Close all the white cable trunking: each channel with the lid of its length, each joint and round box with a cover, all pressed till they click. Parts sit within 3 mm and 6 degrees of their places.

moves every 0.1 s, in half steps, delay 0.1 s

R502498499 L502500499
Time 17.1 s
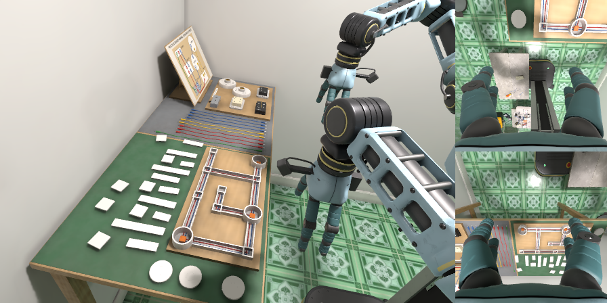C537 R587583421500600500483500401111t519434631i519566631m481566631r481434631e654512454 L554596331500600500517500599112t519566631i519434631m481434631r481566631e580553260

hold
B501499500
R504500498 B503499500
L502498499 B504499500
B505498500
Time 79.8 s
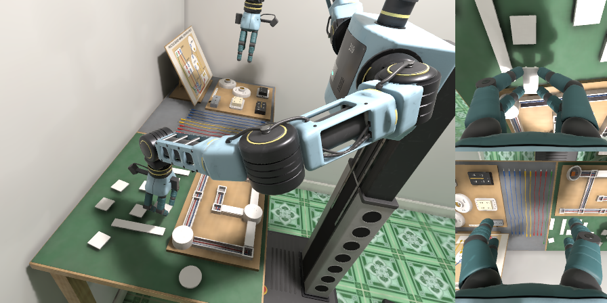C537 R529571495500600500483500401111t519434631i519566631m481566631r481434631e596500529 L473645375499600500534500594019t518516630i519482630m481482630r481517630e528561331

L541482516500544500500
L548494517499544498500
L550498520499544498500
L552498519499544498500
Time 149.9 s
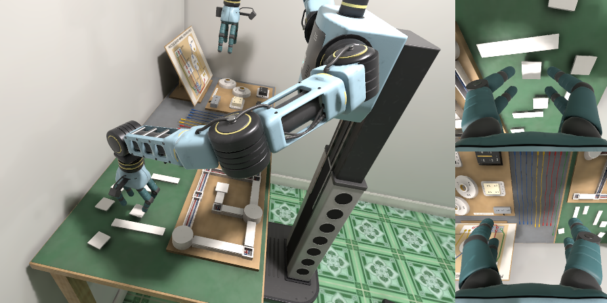C537 R512571513500600500483500401111t519434631i519566631m481566631r481434631e579500547 L454646377500600500404500528048t519532631i519468631m481468631r481532631e516563342

L501544502
L502542499
L502534499
L504524498
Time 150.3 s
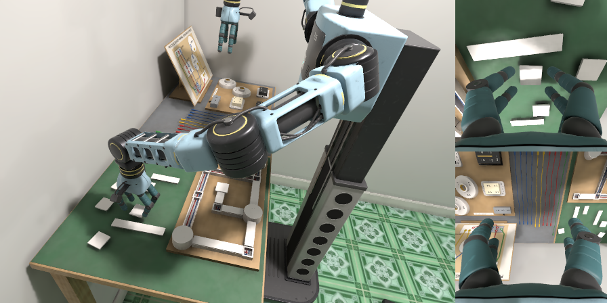C537 R512571513500600500483500401111t519434631i519566631m481566631r481434631e579500547 L453653378500600500404500528048t519532631i519468631m481468631r481532631e515566345

L503512501
hold
hold
Lt500495500i500505500m500505500r500495500
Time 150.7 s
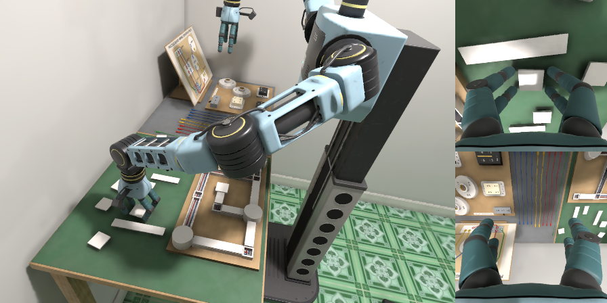C537 R512571513500600500483500401111t519434631i519566631m481566631r481434631e579500547 L453656378500600500404500528048t519532631i519468631m481468631r481532631e515568346

hold
Lt500495500i500505500m500505500r500495500
Lt500496500i500505500m500505500r500495500
Lt500497499i500505499m500505499r500495499
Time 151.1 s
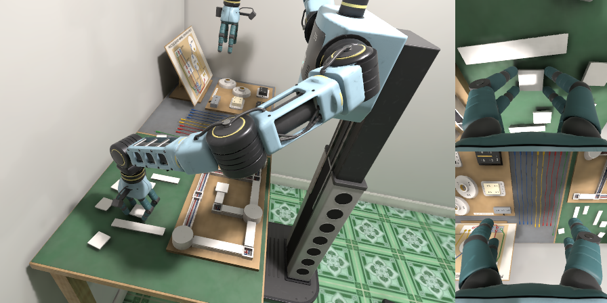C537 R512571513500600500483500401111t519434631i519566631m481566631r481434631e579500547 L453656378500600500404500528039t519527631i519472631m481472631r481528631e515568346

Lt500494499i500510498m500510498r500490498
Lt500490497i500515496m500515496r500485496
hold
L502496499
L502486499
